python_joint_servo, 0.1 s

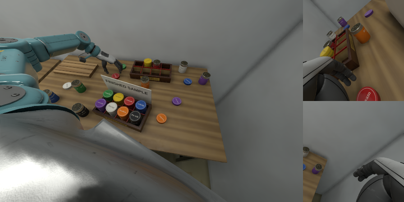R joints 120 31 -60 102 82 -114 66, 452 -138 455, 0 0 -100, 100 0 0, 96, tips 15 -12 123, 21 106 124, 4 106 125. L joints 70 78 -80 64 131 -62 -82, 452 531 50, 0 0 -100, -61 79 0, 68, tips 15 -5 124, 21 -89 126, 4 -88 125. Torso joints 307. Base. Head 31 57. Camera 128 37 509, 47 29 -84, 52 -85 0
right.servo_j([2.094, 0.541, -1.049, 1.777, 1.429, -1.992, 1.150])
right.gripper.move(0.096)
right.move_thumb(0.015, -0.012, 0.123)
right.move_index(0.021, 0.106, 0.124)
right.move_middle(0.004, 0.106, 0.125)
left.servo_j([1.218, 1.357, -1.396, 1.122, 2.287, -1.077, -1.433])
left.gripper.move(0.068)
left.move_thumb(0.015, -0.005, 0.124)
left.move_index(0.021, -0.089, 0.126)
left.move_middle(0.004, -0.088, 0.125)
torso.move(0.307)
base.move(0.000, 0.000, 0.000)
head.move(0.549, 0.993)

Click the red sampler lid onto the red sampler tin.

left.servo_j([1.198, 1.342, -1.396, 1.101, 2.300, -1.066, -1.456])
left.move_middle(0.004, -0.089, 0.125)
head.move(0.551, 0.991)
